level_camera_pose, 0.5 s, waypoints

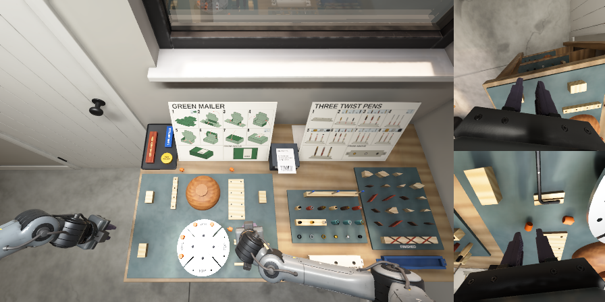R 91 889 19, 11 95 29, -99 13 -6, 28. L -431 822 4, 0 100 0, 40 0 92, 27. Base. Head 0 69. Camera 1813, 0 93 36, 100 0 0
R523722255511595529401513494028 L392706251500600500540500592027 B500500500 E500500

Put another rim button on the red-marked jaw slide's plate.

R523724254513594532407501537028
